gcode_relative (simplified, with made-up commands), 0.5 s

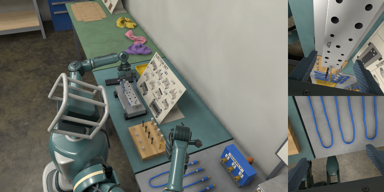R 384 -251 247, 0 0 -100, 0 -100 0, 110. L 417 380 150, -1 -57 -82, 100 -2 0, 70. Base. Camera 15 -673 1140, 32 66 -68, 92 -39 5

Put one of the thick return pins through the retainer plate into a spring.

T2 G91 G1 X5.5 Y-34.0 Z25.0 A5.2 B-0.3 C-13.4 S28.7
